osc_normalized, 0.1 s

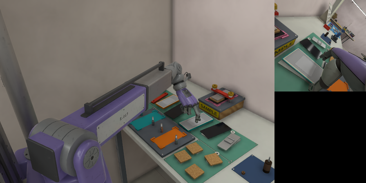R 618 326 64, 0 0 -100, 22 -98 0, 88, tips 15 -4 122, 24 99 121, 6 100 123, -9 32 78, -18 32 71. Base. Camera 96 -514 766, 26 83 -50, 94 -34 -7

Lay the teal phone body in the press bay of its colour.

[0.014, -0.006, -0.014, -0.006, -0.003, -0.011, -0.89, 0.000, 0.000, 0.000, 0.000, 0.000, 0.000, 0.000, 0.000, 0.000, 0.000, 0.000, 0.000, 0.000, 0.000, 0.000, 0.000, 0.000, 0.000]
